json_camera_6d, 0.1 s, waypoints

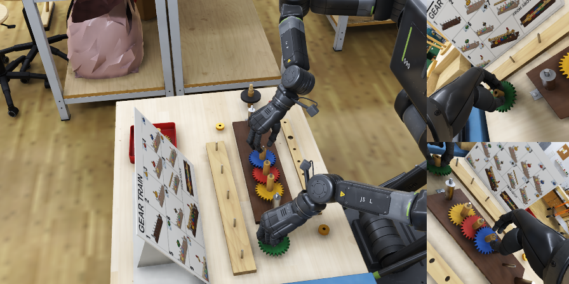R 150 10 1396, 0 71 70, -89 32 -33, 23, tips 15 27 125, 24 64 125, 7 65 126, -10 42 56, -22 41 52. L 158 247 1215, 1 72 70, 99 -10 8, 13, tips 16 -32 124, 23 -59 125, 6 -60 125, -10 -40 65, -21 -40 59. Base. Camera 1084, -2 -72 -70
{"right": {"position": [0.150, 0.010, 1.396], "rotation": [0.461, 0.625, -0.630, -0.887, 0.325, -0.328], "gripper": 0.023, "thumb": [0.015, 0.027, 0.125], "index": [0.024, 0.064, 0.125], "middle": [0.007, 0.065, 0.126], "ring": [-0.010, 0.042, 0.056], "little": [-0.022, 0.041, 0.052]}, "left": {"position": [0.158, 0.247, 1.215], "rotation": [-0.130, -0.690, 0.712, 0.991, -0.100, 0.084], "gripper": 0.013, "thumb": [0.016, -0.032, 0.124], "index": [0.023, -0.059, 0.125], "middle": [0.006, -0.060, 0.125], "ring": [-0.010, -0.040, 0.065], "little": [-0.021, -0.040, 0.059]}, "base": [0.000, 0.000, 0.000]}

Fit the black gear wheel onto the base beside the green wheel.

{"right": {"position": [0.149, -0.018, 1.391], "rotation": [0.458, 0.640, -0.617, -0.888, 0.301, -0.347], "gripper": 0.029, "thumb": [0.015, 0.025, 0.124], "index": [0.024, 0.067, 0.125], "middle": [0.007, 0.069, 0.126], "ring": [-0.010, 0.041, 0.061], "little": [-0.021, 0.039, 0.055]}, "left": {"position": [0.157, 0.238, 1.205], "rotation": [-0.130, -0.694, 0.708, 0.991, -0.109, 0.075], "gripper": 0.000, "thumb": [0.016, -0.044, 0.120], "index": [0.023, -0.054, 0.123], "middle": [0.006, -0.053, 0.122], "ring": [-0.010, -0.040, 0.062], "little": [-0.021, -0.040, 0.057]}, "base": [0.001, 0.000, 0.000]}
